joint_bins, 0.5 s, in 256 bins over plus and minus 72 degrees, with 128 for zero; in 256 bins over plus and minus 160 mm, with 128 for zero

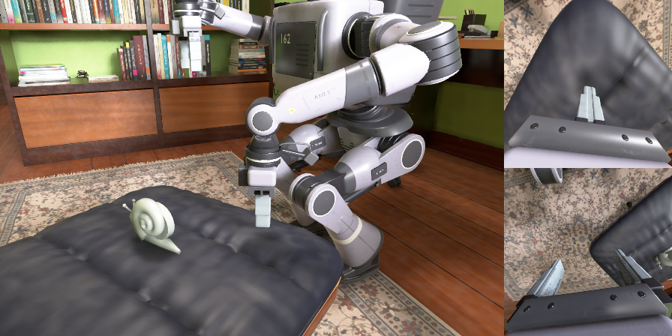R joints 106 13 -86 80 -76 100 -110, 450 -37 728, 0 0 -100, 0 100 0, 94. L joints 82 65 -104 94 85 -69 0, 435 393 462, 0 0 -100, 50 86 0, 0. Torso joints 20. Camera 701 935 806, -38 -85 -36, -91 41 0

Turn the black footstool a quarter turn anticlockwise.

128 128 128 128 128 128 128 255 122 124 134 85 141 128 120 1 129
